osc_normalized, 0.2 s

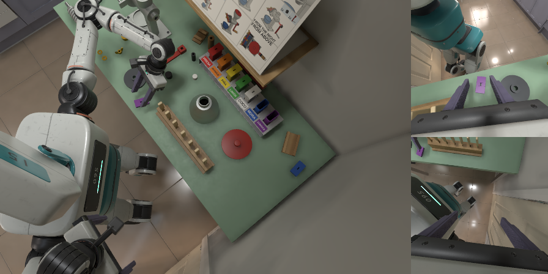R 250 -170 328, 0 0 -100, 64 -77 0, 128. L 189 332 66, -46 -34 -82, -59 81 0, 61. Camera 474 -51 1063, -1 23 -97, 100 6 0

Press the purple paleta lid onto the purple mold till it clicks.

[0.000, 0.000, 0.000, 0.000, 0.000, 0.000, -1.00, -0.012, -0.004, -0.013, 0.001, 0.001, -0.033, 0.04]
